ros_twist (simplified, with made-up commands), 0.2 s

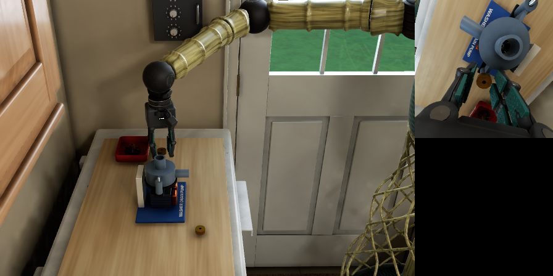R 859 -269 1010, 1 -1 -100, 99 -11 1, 37. Base. Camera 1138 869 1738, -30 -81 -51, -94 35 0

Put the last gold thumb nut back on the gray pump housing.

twist: {linear: {x: 0.000, y: 0.000, z: -0.003}, angular: {x: 0.00, y: 0.03, z: 1.36}}
gripper: {position: 0.037}
cmd_vel: {linear: {x: 0.000, y: 0.000}, angular: {z: 0.00}}
